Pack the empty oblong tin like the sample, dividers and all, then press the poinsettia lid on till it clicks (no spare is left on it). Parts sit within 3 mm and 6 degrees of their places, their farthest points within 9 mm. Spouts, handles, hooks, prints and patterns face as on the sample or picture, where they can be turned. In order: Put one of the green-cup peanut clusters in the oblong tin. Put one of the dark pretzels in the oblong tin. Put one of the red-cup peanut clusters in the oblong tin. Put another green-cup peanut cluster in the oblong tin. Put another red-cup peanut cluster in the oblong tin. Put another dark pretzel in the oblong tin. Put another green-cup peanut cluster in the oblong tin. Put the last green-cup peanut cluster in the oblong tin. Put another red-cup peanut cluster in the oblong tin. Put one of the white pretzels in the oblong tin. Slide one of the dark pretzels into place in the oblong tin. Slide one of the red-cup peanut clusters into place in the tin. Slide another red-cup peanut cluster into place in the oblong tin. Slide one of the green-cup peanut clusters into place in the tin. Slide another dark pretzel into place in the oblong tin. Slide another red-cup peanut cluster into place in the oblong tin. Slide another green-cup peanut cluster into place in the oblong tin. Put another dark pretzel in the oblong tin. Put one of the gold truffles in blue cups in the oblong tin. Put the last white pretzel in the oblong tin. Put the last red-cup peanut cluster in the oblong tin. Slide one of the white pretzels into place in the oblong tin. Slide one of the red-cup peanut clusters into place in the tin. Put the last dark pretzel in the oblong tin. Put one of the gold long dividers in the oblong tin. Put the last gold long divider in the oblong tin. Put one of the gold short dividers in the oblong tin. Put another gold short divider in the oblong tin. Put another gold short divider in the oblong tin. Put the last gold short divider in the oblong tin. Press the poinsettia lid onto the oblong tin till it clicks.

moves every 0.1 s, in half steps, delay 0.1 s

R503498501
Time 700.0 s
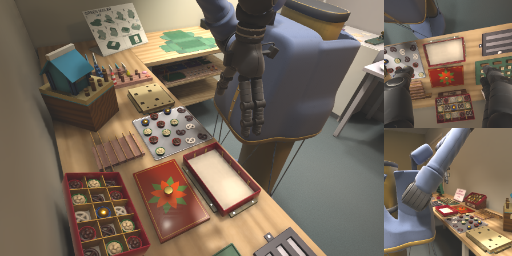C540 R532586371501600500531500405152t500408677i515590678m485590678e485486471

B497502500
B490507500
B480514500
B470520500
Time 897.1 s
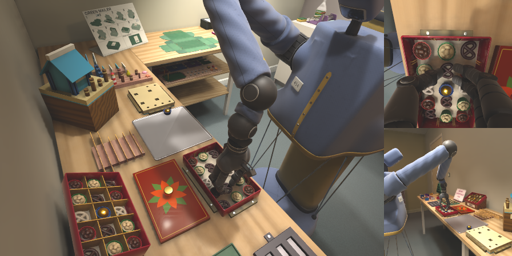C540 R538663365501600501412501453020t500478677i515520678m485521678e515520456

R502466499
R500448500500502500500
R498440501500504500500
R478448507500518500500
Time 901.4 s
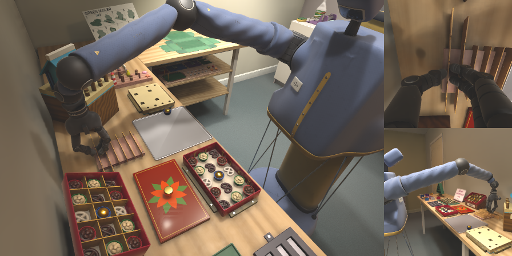C540 R416660399507600503585493551005t500487675i515513677m485514677e495553468

hold
Rt500494502i500503501m500503501
Rt500497501m500501500
Rt500499500
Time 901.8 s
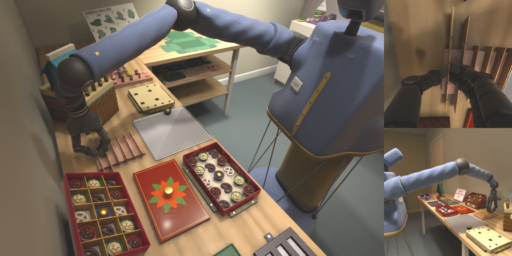C540 R416661399507600503585493551006t500485676i515513678m485514678e494553468

hold
hold
Rt500504500i500495500m500496500
Rt500505500
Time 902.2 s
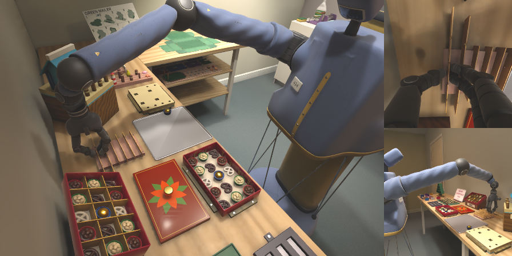C540 R416661399507600503585493551007t500484676i515514678m485514678e494553468

Ri500494500m500495500
Rt500505500i500495500m500495500
Rt500503498i500496498m500498499
Rt500511494i500491495m500493496
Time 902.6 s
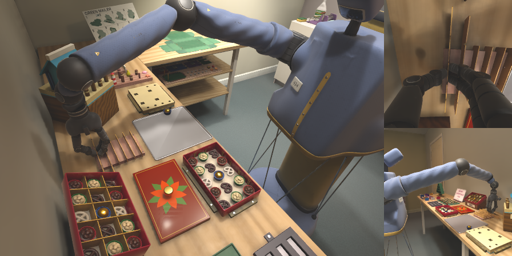C540 R416661399507600503585493551000t500488677i515510679m485510678e494553468

Rt500517491i500486493m500488494
Rt500518491i500486493m500487494
R503496498i500486493
R503488498
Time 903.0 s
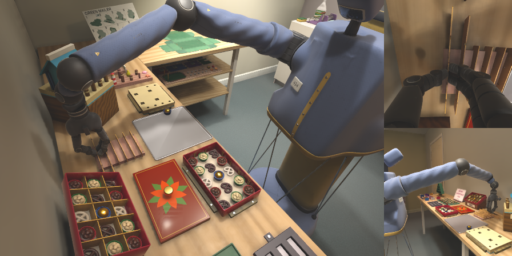C540 R416661399507600503585493551000t500490676i515509678m485509677e494553468

R503474498
R503444501
R503418501
R504400500e528452470
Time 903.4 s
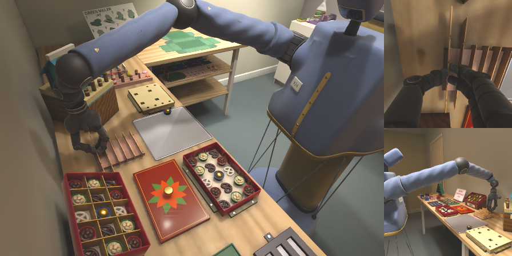C540 R416656398507600503585493551000t500490675i515509678m485509677e496550468

R504396500e534446461
R504394500e540444455
R503396498e543450453
R506404498e541458452
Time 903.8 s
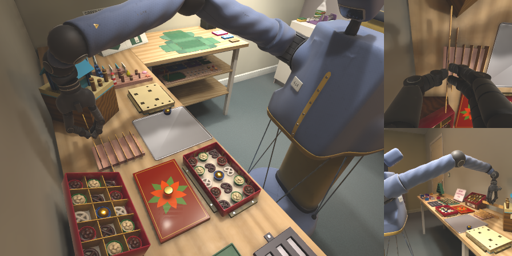C540 R416635398506600502585493551000t500490675i515509677m485509677e502537463

R511416498e534468461
R533446493e523466492
R563472488
R593490483
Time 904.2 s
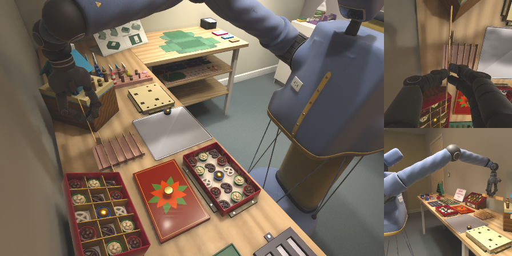C540 R419619398506600502585493551000t500490675i515509677m485509677e510526460

R614496477
R625502472
R626508471
R625514472
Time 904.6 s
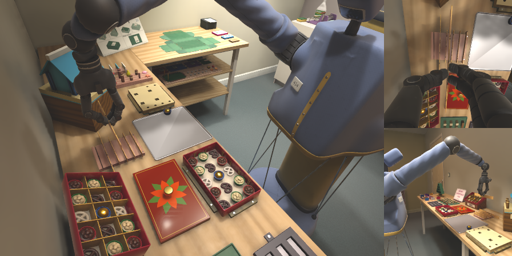C540 R440618393506600503586494551000t500490675i515509677m485509677e510517474

R623522473
R625526472501500497500e495500522
R625530472
R625534472
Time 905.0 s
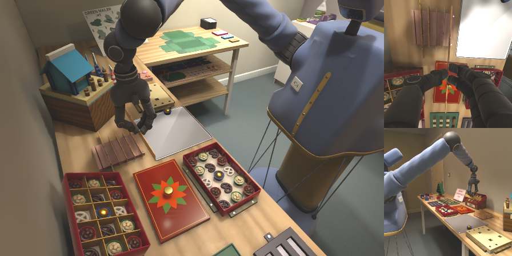C540 R465623387506600503586493551000t500490675i515509677m485509677e510514483

R625540472
R623548473
R623552473e485526484
R625556472
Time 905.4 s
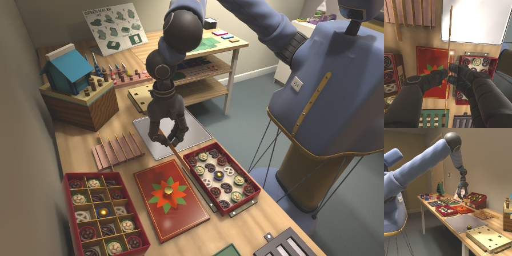C540 R488629383506600503586493551000t500490675i515509677m485509677e508517484

R625560472
R619564474
R606560477
R577544484e494528466
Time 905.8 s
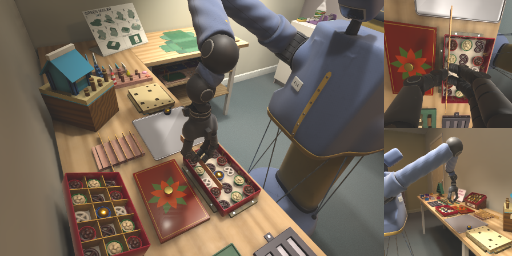C540 R513642377506600503586493551000t500490675i515509677m485509677e505523478

R544526491
R520510494
hold
R502498499
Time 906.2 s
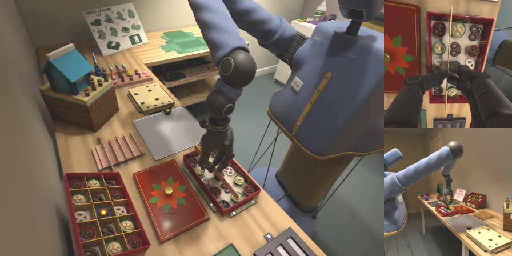C540 R527650374507600503586492551000t500490675i515509677m485509677e505527473

hold
hold
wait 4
R502500499501500502500t500516492i500486494m500486494
R502504499501502502500
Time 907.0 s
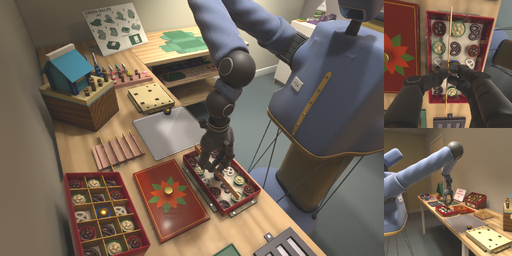C540 R527650374507600503585492551000t500490675i515509677m485509677e505527473

R503506498502502503500
R502508499
R503506498
R502506499
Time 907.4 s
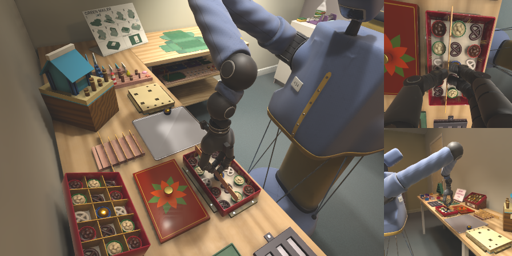C540 R527652374506600504586493551000t500490675i515509678m485509677e505527471

R503504498
R503504498
R503504498
R503506498499500498500
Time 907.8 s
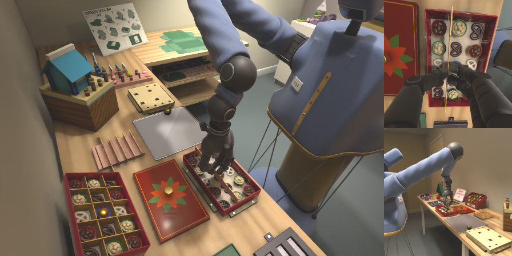C540 R527653374506600504586493551000t500490675i515509678m485509677e505528471

R502508499
R501508502496502498500
R501508502
R501508502
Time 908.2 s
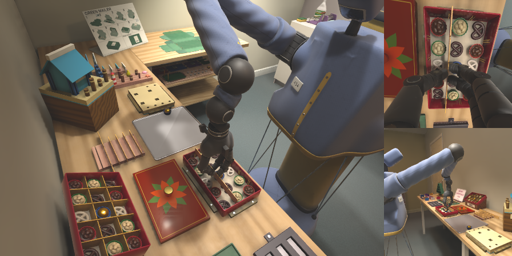C540 R527655374507600503586493550000t500490675i515509678m485509677e503530472

R502508499
R503508498
R502508499
R503508501
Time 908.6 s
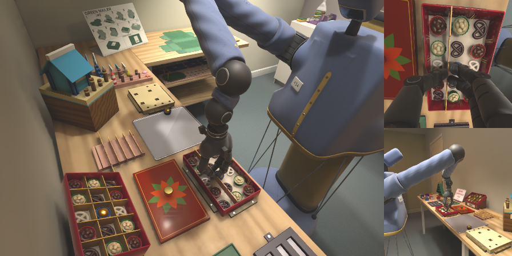C540 R527657374507600502586493550000t500490676i515509678m485509677e502532472

R502506499
R503504498
hold
hold
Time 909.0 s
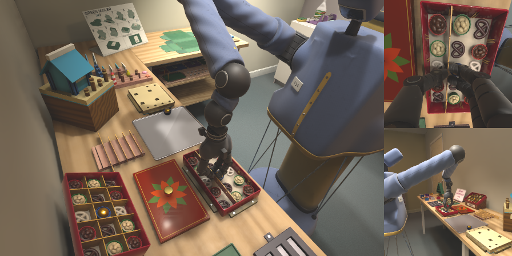C540 R527659374507600502586493550000t500490676i515509678m485509677e502533472

hold
Rt500508496i500493497m500493497
Rt500501500i500499500m500499500
Rt500499500i500501500m500501500
Rt500498500i500503500m500503500
Rt500498499
hold
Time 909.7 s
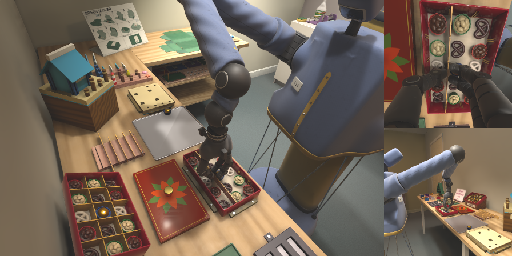C540 R527659374507600502586493550001t500487676i515511678m485511678e502533472

Rt500499500i500502500
Rm500501500
Rt500499501i500502500m500502500
R502496499t500499501
R503484501
R503462501t500499500
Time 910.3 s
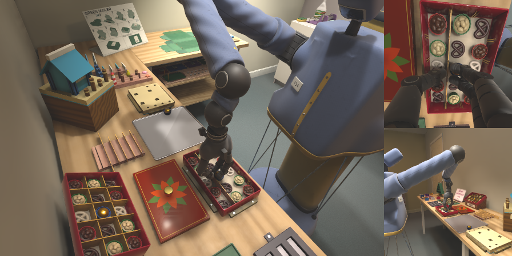C540 R527659374507600502586493550006t500486676i515514678m485513678e502533472

R492452503
R471456507e509474518
R441474512e502484525
R408490519500498500500e493498530
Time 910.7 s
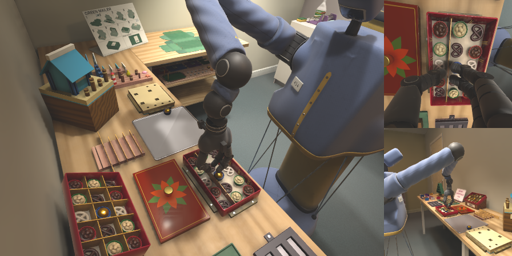C540 R525652374507600502586493550007t500485676i515514678m485514678e503528475

R382502524e487508532
R373504527e488510526
R373502527e490510521
R373502527e491512513
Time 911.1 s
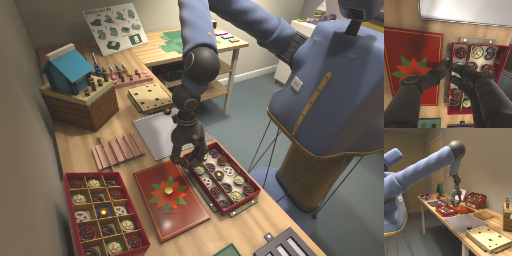C540 R502651380508600502586492551007t500485676i515514678m485514678e502528482

R374502526
R373504527
R373504527
R373504527502498503500
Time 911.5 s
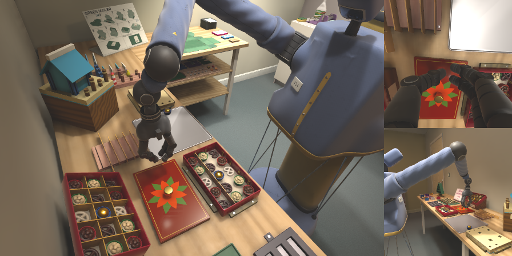C540 R475652386508600502586492551007t500485676i515514678m485514678e500530484

R373504525e498518471
R375504523e496524464
R378502524e496528460
R383502525e496534453
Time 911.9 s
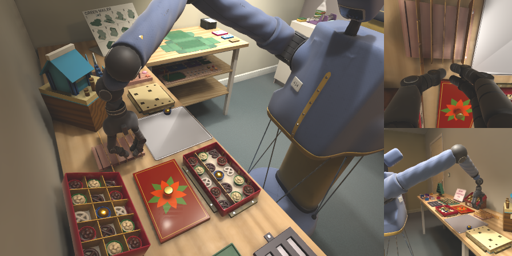C540 R448653392508600503585492552007t500485676i515514678m485514678e499534480

R407502517e499532453
R440502510
R473498503
R494496502
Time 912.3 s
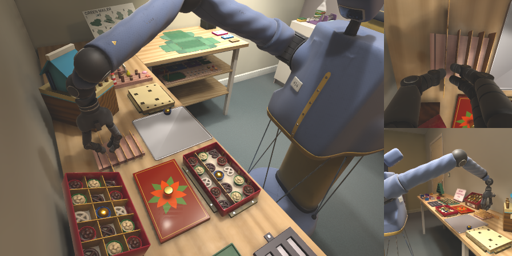C540 R427654396508600503585492552007t500485676i515514678m485514678e499539472

hold
hold
hold
hold
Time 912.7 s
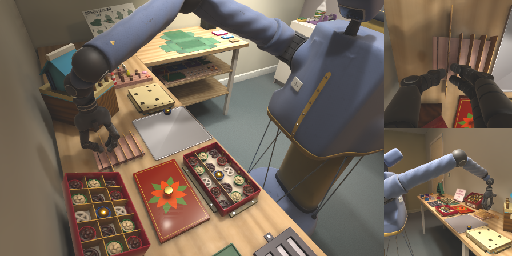C540 R426654397507600503585493552007t500485676i515514678m485514678e499539472

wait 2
R502498499
R502502499
R502512499
R503520501
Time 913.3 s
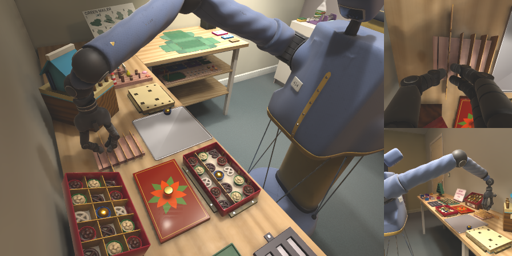C540 R426654396506600503585493552007t500485676i515514678m485514678e499539472

R503528501
R503528501
R502520499
R502508499e492524498
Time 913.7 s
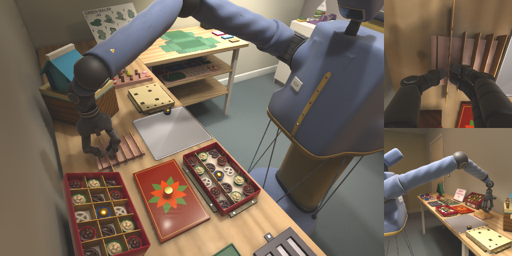C540 R426660397507600503585493552007t500485676i515514678m485514678e497543472

hold
hold
hold
R503498498
